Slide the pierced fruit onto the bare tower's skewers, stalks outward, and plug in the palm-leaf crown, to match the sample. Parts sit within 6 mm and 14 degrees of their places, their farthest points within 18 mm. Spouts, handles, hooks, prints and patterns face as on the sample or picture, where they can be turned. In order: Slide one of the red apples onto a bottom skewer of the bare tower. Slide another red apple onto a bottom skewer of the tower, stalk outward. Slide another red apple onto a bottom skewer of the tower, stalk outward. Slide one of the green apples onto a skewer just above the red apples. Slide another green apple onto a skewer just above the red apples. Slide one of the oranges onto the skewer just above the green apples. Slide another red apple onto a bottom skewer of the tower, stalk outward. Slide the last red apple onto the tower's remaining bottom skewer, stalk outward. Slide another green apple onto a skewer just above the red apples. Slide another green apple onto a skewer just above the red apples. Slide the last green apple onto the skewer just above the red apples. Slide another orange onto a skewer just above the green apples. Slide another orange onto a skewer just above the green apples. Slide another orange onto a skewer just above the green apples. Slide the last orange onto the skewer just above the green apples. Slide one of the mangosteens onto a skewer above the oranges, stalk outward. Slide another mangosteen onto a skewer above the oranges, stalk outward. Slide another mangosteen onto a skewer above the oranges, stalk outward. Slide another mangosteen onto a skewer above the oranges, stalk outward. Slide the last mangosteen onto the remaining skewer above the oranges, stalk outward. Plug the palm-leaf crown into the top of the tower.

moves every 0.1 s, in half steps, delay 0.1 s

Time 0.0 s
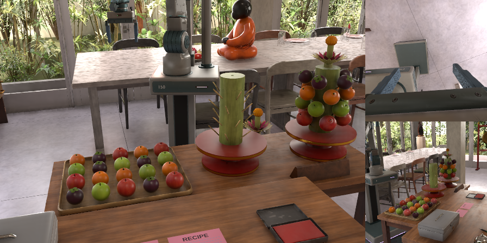C521 R435560644500600500400500509110e492473705

hold
B505500500
B517500500
B533500500
B547500500
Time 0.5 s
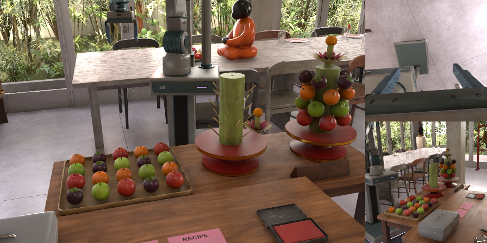C521 R434560641500600499400500509110e492473703

B557500500
B560500500
B556500500
B546500500
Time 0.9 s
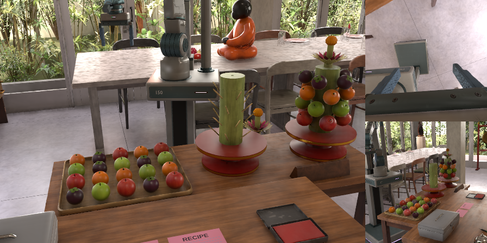C521 R432560618500600500400500509110e490473682

B532500500
B515500500
hold
hold
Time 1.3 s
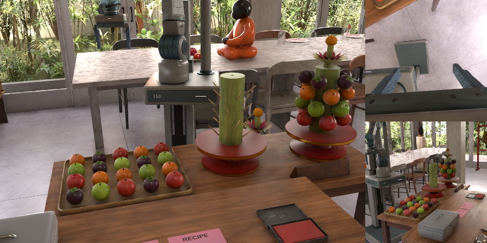C521 R431560606500600500400500509110e489473668

hold
hold
hold
hold
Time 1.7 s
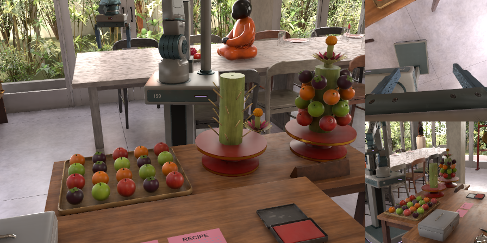C521 R431560607500600500400500509110e489473668

R510514484500496500461
R522530465500492500500
R535546447500486500500
R540554436500480500500
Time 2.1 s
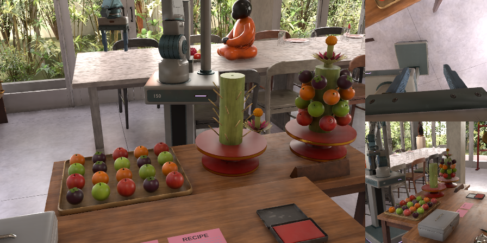C521 R433563604500600500400500506071e488473666

R547562426500476500500
R551566418500472500500
R554566415500470500500
R554566415500470500500
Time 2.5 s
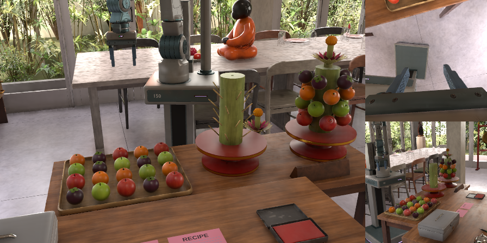C521 R444577588500600500401500488071e485473654

R554566415500470500500
R553568417500470500500
R553568417498470499500
R552570417498470499500
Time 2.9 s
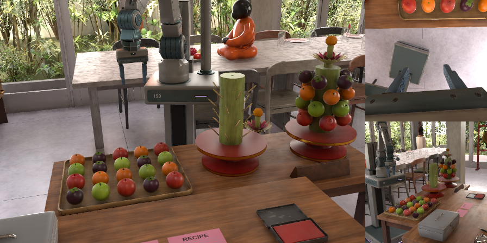C521 R455591571500600501406500467071e483476636

R551570418498470499500
R551572418500468500500
R552572421498468501500
R552574421498468501500
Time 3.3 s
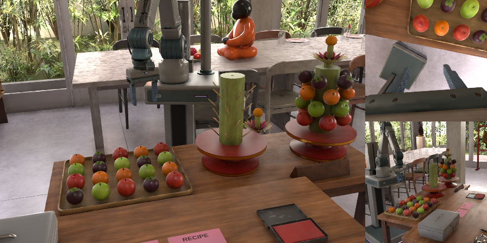C521 R466605554500600501415501447071e483483617

R550574422498470499500
R545574427500472500500
R537572442500474500500
R527564462498480499500
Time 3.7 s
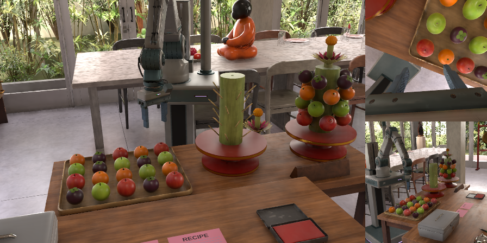C521 R476621539500600501428500431071e484494599

R512538480498488499500
R502514494
hold
hold
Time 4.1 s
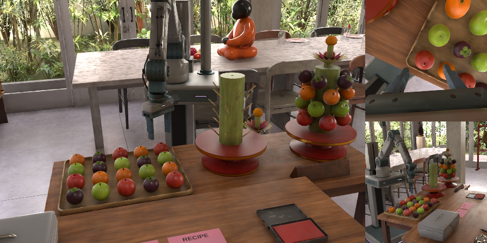C521 R479628536500600500433500426071e484500592

hold
R502526501
R503554503500502500500
R503568503
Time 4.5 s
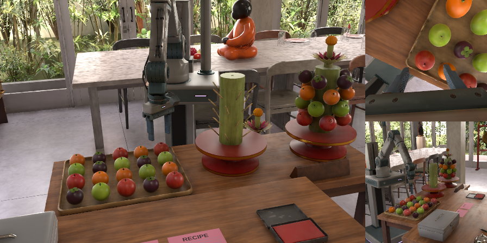C521 R479629536500600500433500426071e484501591

R501562502
R501550502
R500538500
R500520500
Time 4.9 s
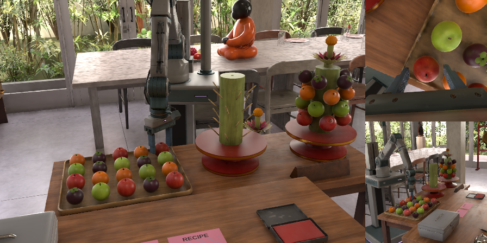C521 R479643537500600500432500427071e484508584

R500508500
R500500500
hold
hold
R500500500500500500477
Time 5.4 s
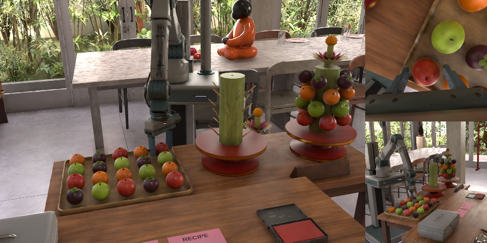C521 R479644537500600500432500427071e484510583

hold
hold
hold
R500488500
R500466500
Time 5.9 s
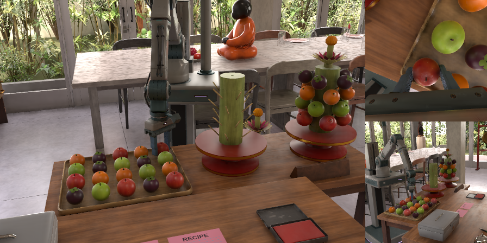C521 R479644537500600500432500427053e484510583

R507444498500498494500
R521432493498494483500
R535430487497488472500
R546434481495486465500
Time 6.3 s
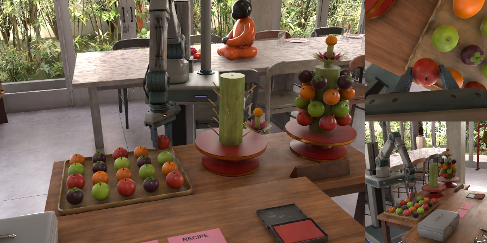C521 R481635536505600500434503425053e481504588

R558438478491484462500
R562440477492484461500
R566442478492486461500
R566448477490486460500
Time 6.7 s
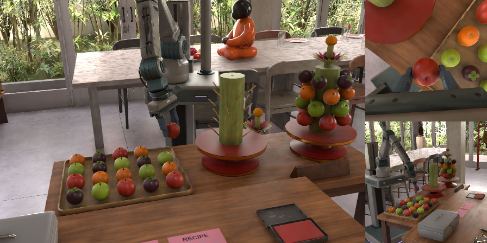C521 R492622532529596497444514418053e469501594

R568454479490486460500
R568460479490486460500
R565468480490486462500e455532490
R564478484490486462500e455542484
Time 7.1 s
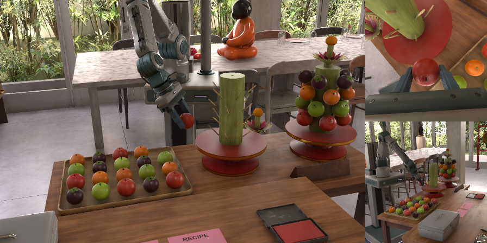C521 R505612527554584495457522412053e459504595

R551488489490488468500e460540485
R526494495e475524491
Re492508498
hold
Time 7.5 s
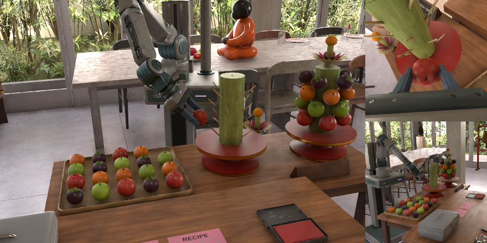C521 R515608525570571495469524408053e452510593

hold
hold
hold
R499502502
hold
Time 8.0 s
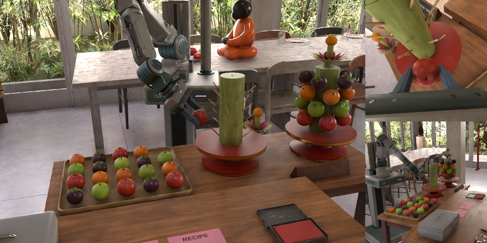C521 R515608525570571495469524408053e452511593

hold
hold
R511506499501500498506
R521516497
R530524498
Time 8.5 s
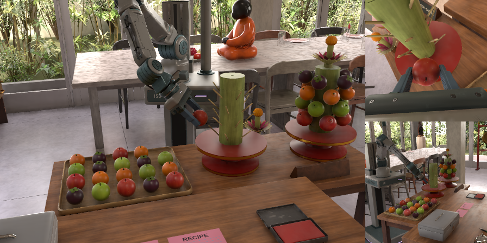C521 R515609525571571495469524408053e452511592

R530526498
R527526499
R527528499
R529530500
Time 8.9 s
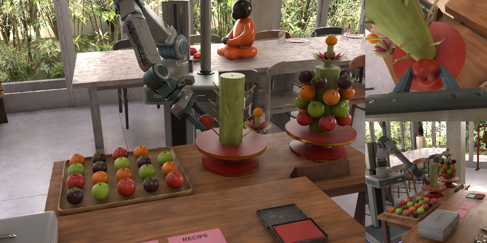C521 R520613524571570494469524408053e453514589

R525526499
R513514499
R502502501
R499500502
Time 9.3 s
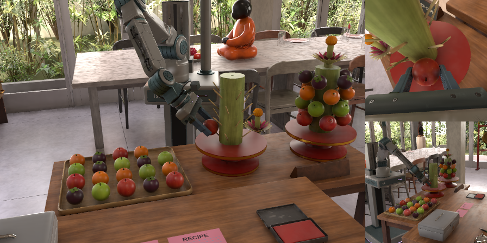C521 R524617524571570494469524408054e454517586

hold
hold
R500500500500500500518
hold
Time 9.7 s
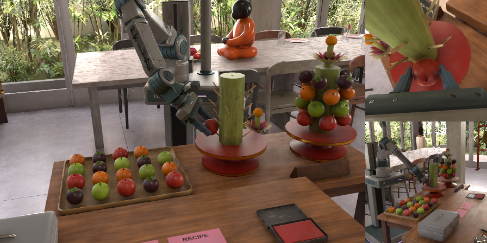C521 R524617524571570494469524408053e454517587

R500500500
hold
R491490502
R477476502
R453466504501502504500
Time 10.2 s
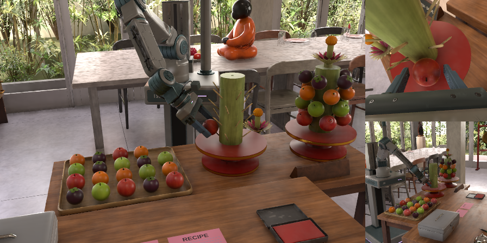C521 R524617524571570495469524408071e454516587

R431470504503504511500
R410484505505508518500
R391502504507510527500
R381516505508512533500
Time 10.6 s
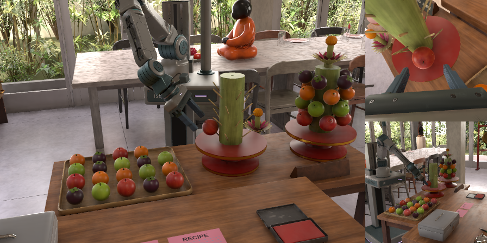C521 R511611525566575494465524410071e453510593

R379520504507514535500
R378522506507514535500
R378524506509514536500
R379526504509514536500
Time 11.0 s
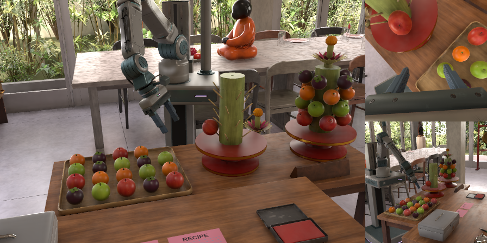C521 R487615526546588493452519415071e456504596

R381528505509514536500
R380530507509514536500e526504482
R382532507509512538500
R395534507509512536500
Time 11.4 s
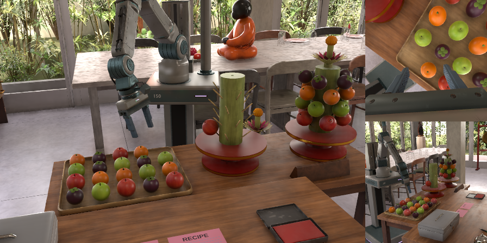C521 R462621527523597495440511421071e459504595

R412534503506512531500
R441526503504508522500
R473514501503504513500
hold
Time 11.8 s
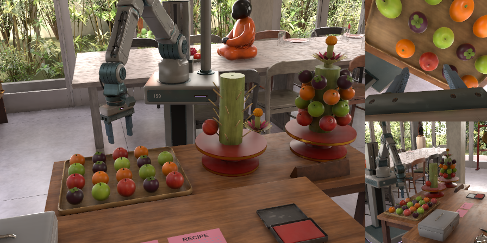C521 R444627528503600499433501426071e463508590

hold
R500528500
R499556498
R499570498
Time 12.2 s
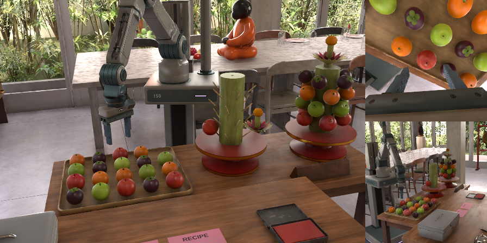C521 R443629528500600500432500426071e464509588

R499562498
R498548499
R498538499
R500522500
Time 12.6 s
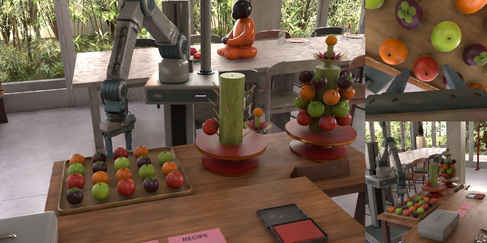C521 R443642528500600500432500426071e462517583

hold
hold
hold
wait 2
R500500500500500500477
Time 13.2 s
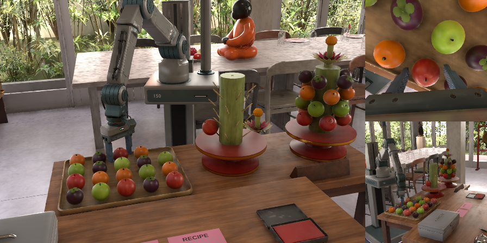C521 R443645528500600500432500426071e461518582

hold
hold
hold
R500488500
R500466500
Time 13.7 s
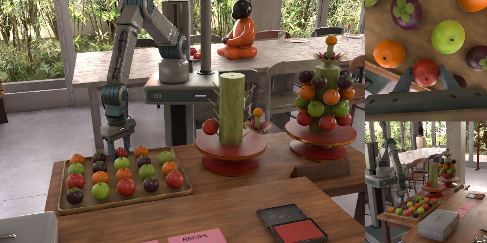C521 R443645528500600500432500426054e461518582

R510444503496502499500
R526430505491506495500
R551428512485512494500
R578432517477516492500
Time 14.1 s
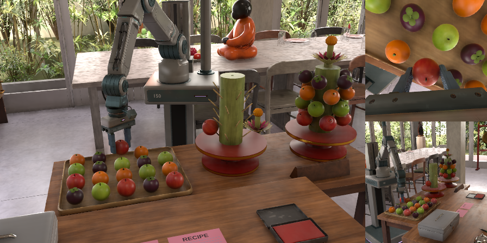C521 R445635528501600497431499427054e463511587

R600442521476518489500
R610452523474518489500
R612462524476518487500
R615466525476518487500
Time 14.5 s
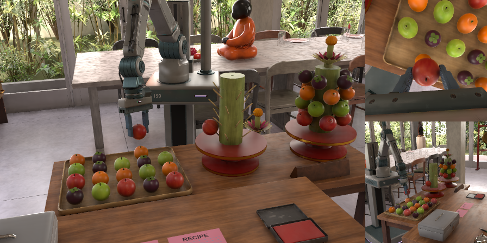C521 R463623532506598480422492437054e469497599

R614470524476518487500
R615474525477518485500
R615476525475518485500
R615476525475518485500
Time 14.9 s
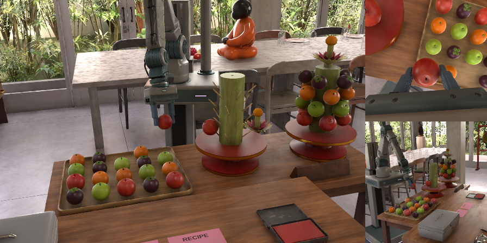C521 R486617537511592464414490450054e476489607

R615478527476518483500
R615478525476518481500
R614478524478518482500e527498501
R614478524478516484500e535500495
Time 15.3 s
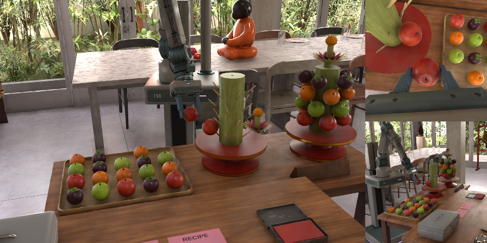C521 R510612543514583447407493463054e481486611

R604482520479514484500
R586488511481512485500
R559494505487510488500
R528498503
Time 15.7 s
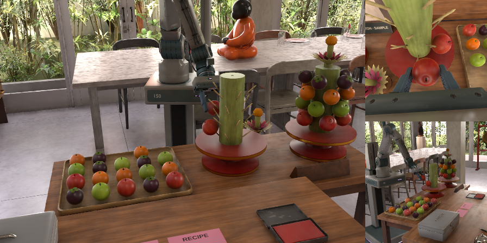C521 R530608547517573434403499474054e488487609

R508498500497500497500
hold
hold
R503512490500500500506
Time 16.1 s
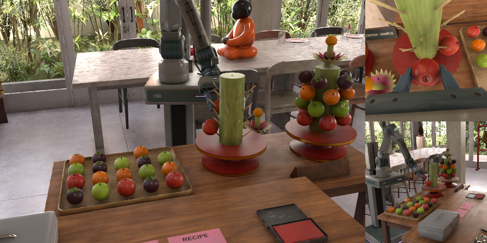C521 R534608547518570431403501476054e489488607

R505522481
R505530472
R505528472
R505526474
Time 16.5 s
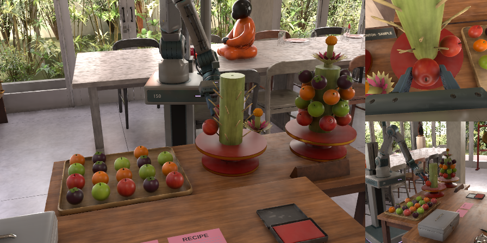C521 R535612544518570431403501476054e490491602

R506528471
R506528471
R505524474
R502512486
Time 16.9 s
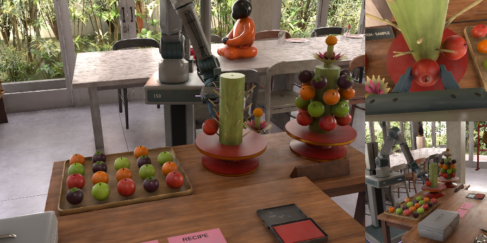C521 R536617540518570431403501476054e490496596

R499502496
R499500498
hold
hold
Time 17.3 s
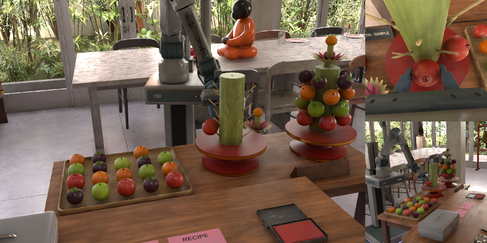C521 R536618539518570431403501476054e490497595

R499500498499500502517
hold
hold
hold
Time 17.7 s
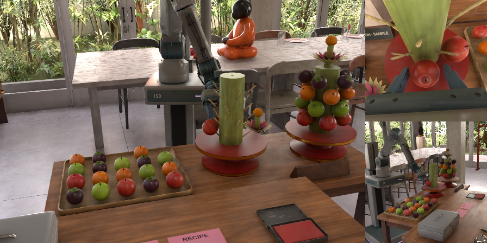C521 R536618538517570431403500476071e490497595

R497490510
R493474525
R483454533502498501500
R467438528504496501500
R448432509510492503500
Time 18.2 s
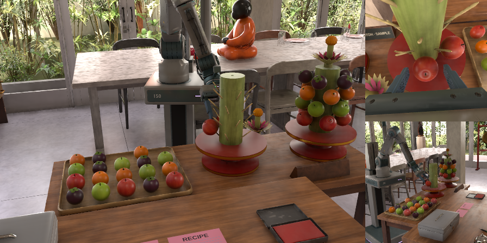C521 R535613542517571431403500476071e490492601

R432434482514486504500
R423446454517482507500
R418460436519480507500
R421476423520478510500
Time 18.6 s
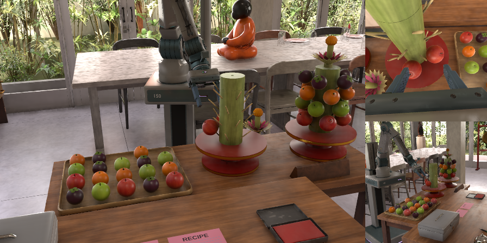C521 R524601541521575437405500469071e483482617

R426492414522478512500
R438512407521478514500
R448528403521478514500
R454542403521478514500e507562405
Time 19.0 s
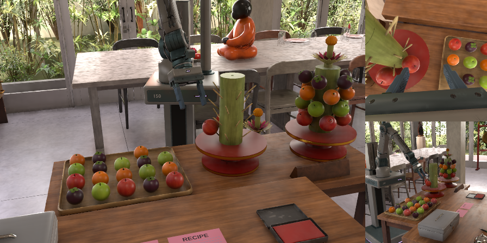C521 R508598522523586454412499453071e479486611

R460550404519480515500
R468556404519480515500
R468560404519482515500
R467564408519482515500
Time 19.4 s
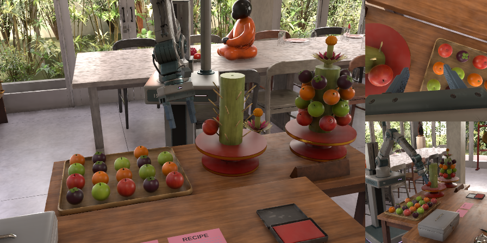C521 R500608503520593470420498440071e481500592

R471566416517482515500
R478566430515482512500
R481566449514486510500
R489550470508490508500
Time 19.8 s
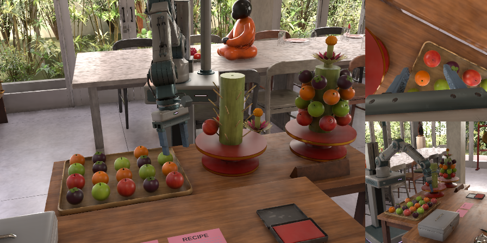C521 R494621486514598485429499429071e483524574

R495524486503496505500
R499504496
hold
hold
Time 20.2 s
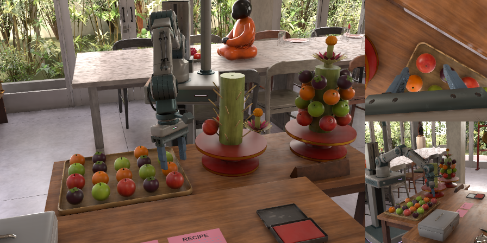C521 R492628482511599490432500426071e484535569

hold
hold
R498498499
R499498498
hold
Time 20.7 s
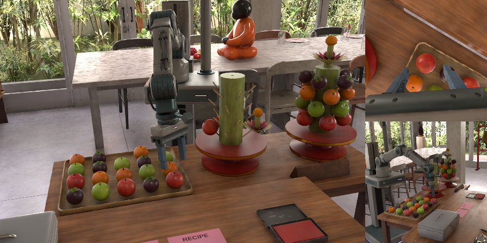C521 R492628482511599490432500427071e484534569

hold
hold
R499526502501500498500
R501552502
R501566502502500499500
